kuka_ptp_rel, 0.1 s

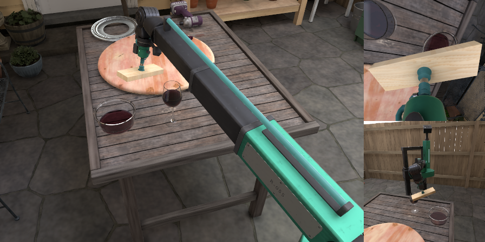R joints 30 100 209 209 15 -103 -11, 831 -392 236, 7 25 -96, 26 93 26, 0. Torso joints 506. Camera 220 409 869, 36 -65 -67, -88 -48 -1

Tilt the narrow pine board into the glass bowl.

PTP_REL {A1 -0.73, A2 -0.76, A3 1.5, A4 1.5, A5 3.64, A6 0.66, A7 1.92}
